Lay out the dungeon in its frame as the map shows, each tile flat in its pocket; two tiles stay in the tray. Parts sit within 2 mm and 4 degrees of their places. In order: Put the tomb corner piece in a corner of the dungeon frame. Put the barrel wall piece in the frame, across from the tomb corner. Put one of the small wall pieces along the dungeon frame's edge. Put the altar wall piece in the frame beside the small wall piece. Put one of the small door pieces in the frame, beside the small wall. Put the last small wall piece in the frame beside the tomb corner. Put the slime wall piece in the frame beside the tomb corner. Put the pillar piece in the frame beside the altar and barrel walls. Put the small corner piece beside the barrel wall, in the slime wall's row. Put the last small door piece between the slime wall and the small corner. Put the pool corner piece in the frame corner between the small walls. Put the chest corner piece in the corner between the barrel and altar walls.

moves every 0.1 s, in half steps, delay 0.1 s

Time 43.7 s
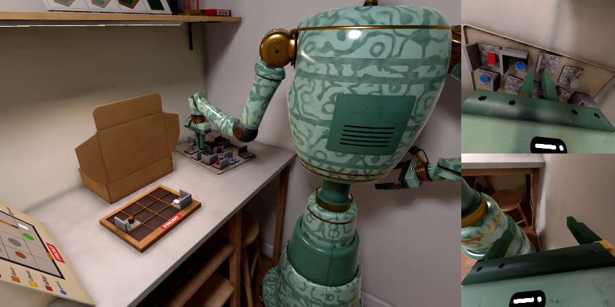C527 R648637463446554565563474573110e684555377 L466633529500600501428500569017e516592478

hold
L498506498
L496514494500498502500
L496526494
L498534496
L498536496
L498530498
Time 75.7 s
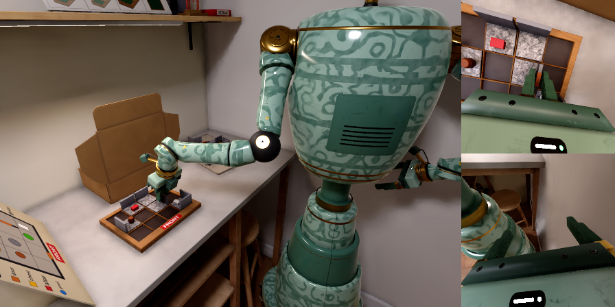C527 R648637462446554565563474573110e684555377 L437641439471594521558500581017e524580415

hold
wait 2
L500490500e502500502
L500480500e502498498
L502464502e501492490
L504454504500502498500e499486482
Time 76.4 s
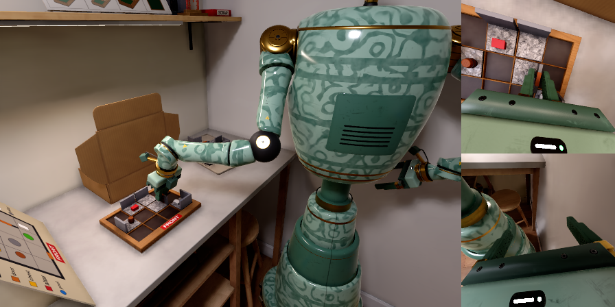C527 R648637462446554565563474573110e684555377 L437638439471593521558500581017e524579414

L511454515498510498500e499484482
L520464533496518498500e499488488
L537478558494528496500e502496494
L548492577494532496500e504504504
L555500589494534496500e503510510
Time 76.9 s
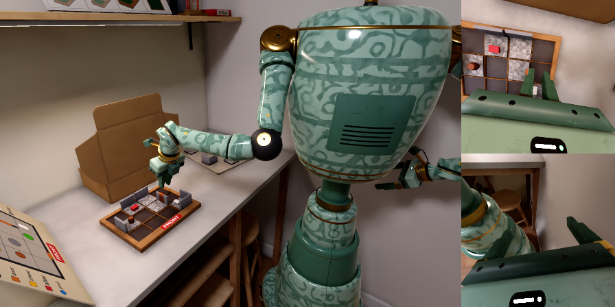C527 R648637462446554565563474573110e684555377 L443629448477595521570501571017e525577412

L559502595496536496500e499512514
L559502595496536496500e493514518
L555502595496536496500e487514521
L553502599498536496500e480516527
L551502599500536494500e474516533
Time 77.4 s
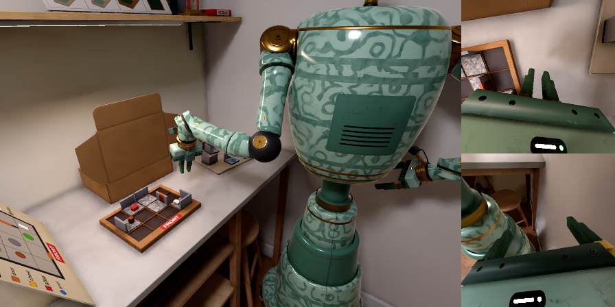C527 R648637462446554565563474573110e684555377 L458630473486596523589502545017e523581417

L549502599500536494500e468518538
L544500603500536496500e463518544
L540500602500534498500e461518550
L536500602500536496500e459516558
L534502604502536496500e456516564
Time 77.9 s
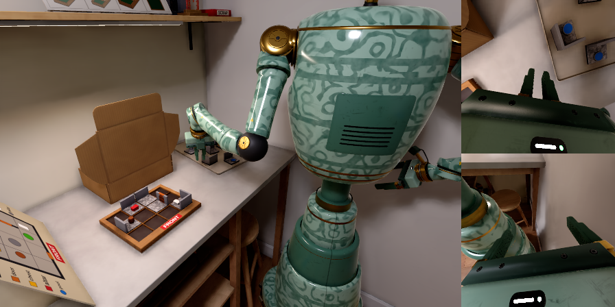C527 R648637462446554565563474573110e684555377 L469630497496597525598499518017e516585426

L532502606504536496500e458514570
L528502606504536498500e460512576
L524498608504536498500e463508582
L522500607506536496500e467504588
L520500607506534496500e471500591
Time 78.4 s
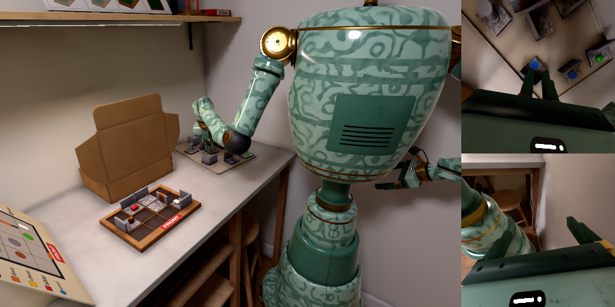C527 R648637462446554565563474573110e684555377 L477631525507596526599497485017e505588446

L516502607506534498500e475496593
L514502609508534498500e481492597
L512504609510534499500e489488598
L510508607510536499500e492482600
L509508593510534499500e497480588
